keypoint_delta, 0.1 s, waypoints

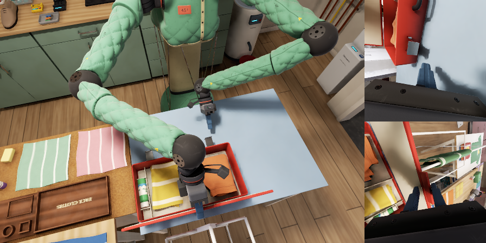R 29 669 73, 13 82 -56, 19 -57 -80, 30. L 116 956 498, 18 61 -77, -14 79 60, 0. Base. Camera 1836, -3 87 49, 100 3 0

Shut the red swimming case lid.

R484499565501495494498505508 L500500500 B500500500
